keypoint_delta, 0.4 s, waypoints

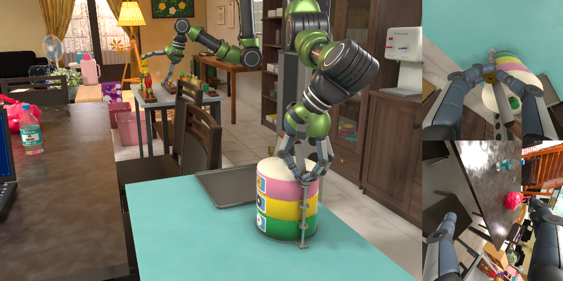R -268 201 1685, -80 59 -6, -59 -80 -5, 126, tips 0 -75 146, 12 74 147, -12 74 147. L 186 307 694, 1 100 1, -89 0 45, 9, tips 0 14 143, 12 -5 144, -12 -19 147. Base. Camera 1288, -1 31 95, 100 3 0

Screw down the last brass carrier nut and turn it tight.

R500500500500500501500500501i500500500m500500500 L501498501488500487510500511t500505501i500495500m500495501 B500500500
